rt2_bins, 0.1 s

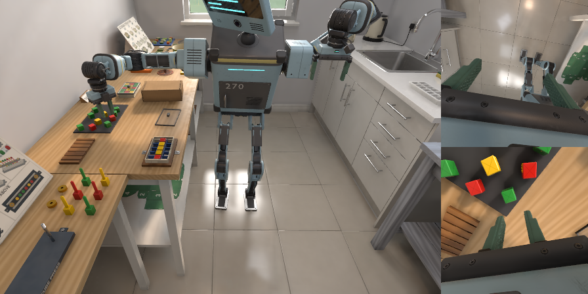R 328 -645 89, -2 1 -100, -80 60 2, 34. L 332 320 299, 0 0 -100, 0 -100 0, 110. Base. Camera 1331 -51 675, -80 -5 -60, -6 100 1

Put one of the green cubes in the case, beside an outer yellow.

0 126 122 122 128 128 133 175 128 128 128 128 128 128 0 128 128 128
